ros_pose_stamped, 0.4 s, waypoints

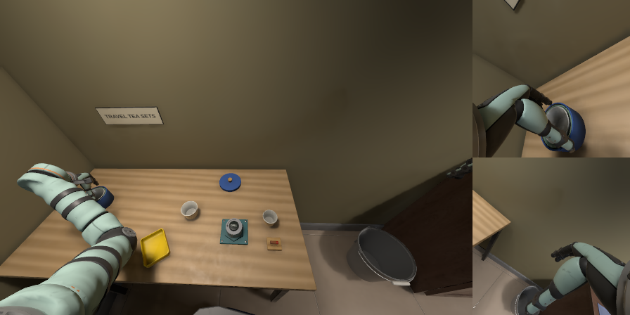R 424 -373 340, 0 0 -100, 100 0 0, 81, tips 13 -10 103, 18 89 104, 3 90 105. L 419 667 101, 0 0 -100, -78 -63 0, 49, tips 13 4 105, 13 -79 107, 5 -36 62. Base. Camera 170 19 602, 72 17 -68, 20 -98 -4
right_pose: {position: {x: 0.4238, y: -0.3730, z: 0.3396}, orientation: {x: -0.707, y: -0.708, z: 0.003, w: 0.001}}
right_gripper: {position: 0.0806}
right_thumb: {thumb_x: 0.0126, thumb_y: -0.0103, thumb_z: 0.1033}
right_index: {index_x: 0.0178, index_y: 0.0890, index_z: 0.1043}
right_middle: {middle_x: 0.0034, middle_y: 0.0896, middle_z: 0.1053}
left_pose: {position: {x: 0.4195, y: 0.6674, z: 0.1006}, orientation: {x: -0.902, y: 0.432, z: 0.002, w: 0.001}}
left_gripper: {position: 0.0487}
left_thumb: {thumb_x: 0.0126, thumb_y: 0.0038, thumb_z: 0.1049}
left_index: {index_x: 0.0127, index_y: -0.0787, index_z: 0.1067}
left_middle: {middle_x: 0.0054, middle_y: -0.0362, middle_z: 0.0621}
base: {forward: 0.0000, left: 0.0000, turn_left: 0.000}

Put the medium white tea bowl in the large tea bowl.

right_pose: {position: {x: 0.4240, y: -0.3738, z: 0.3392}, orientation: {x: -0.707, y: -0.708, z: 0.002, w: 0.001}}
left_pose: {position: {x: 0.4254, y: 0.5693, z: 0.1017}, orientation: {x: -0.841, y: 0.541, z: 0.002, w: 0.001}}
left_gripper: {position: 0.0277}
left_thumb: {thumb_x: 0.0126, thumb_y: -0.0113, thumb_z: 0.1069}
left_index: {index_x: 0.0127, index_y: -0.0664, index_z: 0.1076}
left_middle: {middle_x: 0.0054, middle_y: -0.0362, middle_z: 0.0601}
base: {forward: 0.0001, left: 0.0000, turn_left: 0.000}
